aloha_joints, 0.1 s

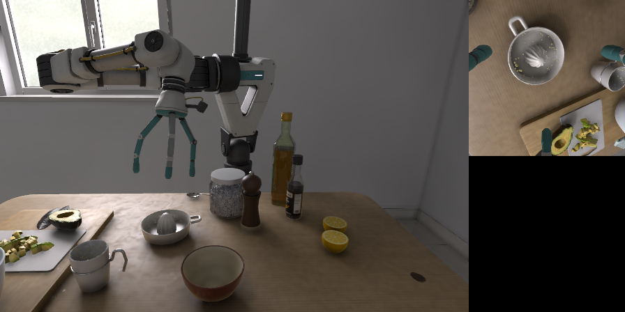R joints 102 95 -80 144 -99 97 -66, 341 -363 161, 27 -21 -94, 35 -89 30, 152, tips 0 -83 200, 71 41 200, -72 41 199. Torso joints 249. Base. Camera 993 -466 405, -87 39 -30, 41 91 0
[1.775, 1.657, -1.399, 2.517, -1.731, 1.699, -1.149, 0.87, 0.000, -0.083, 0.200, 0.071, 0.041, 0.200, -0.072, 0.041, 0.199, 0.249, 0.000, 0.000, 0.000]

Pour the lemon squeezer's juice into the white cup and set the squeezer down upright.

done
